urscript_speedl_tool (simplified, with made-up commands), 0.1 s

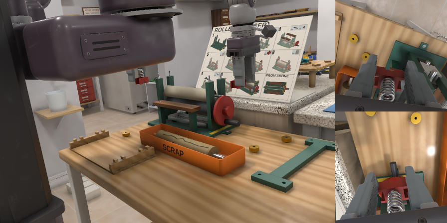R 210 145 812, 1 100 0, -73 1 -68, 43. L -127 133 1039, 0 100 -1, 64 1 77, 43. Base. Camera 324, -3 26 97, 99 10 0

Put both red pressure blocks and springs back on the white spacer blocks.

right: speedl(in_tool([-0.194, -0.009, -0.162, 0.00, 0.00, 0.08]), a=5)
right: rq_move(166)
left: speedl(in_tool([-0.055, 0.196, -0.153, 0.00, 0.02, 0.33]), a=5)
left: rq_move(166)
set_base([0.000, 0.000, 0.00])
